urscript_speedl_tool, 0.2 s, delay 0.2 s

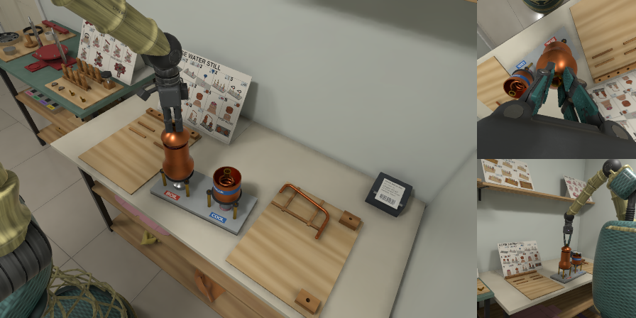R -165 598 708, 0 100 0, -20 0 98, 17. Base. Camera 913, 4 72 69, 100 -5 0

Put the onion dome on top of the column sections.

speedl(in_tool([0.001, -0.001, 0.032, 0.00, 0.00, 0.00]), a=5)
rq_move(234)
set_base([0.000, 0.000, 0.00])
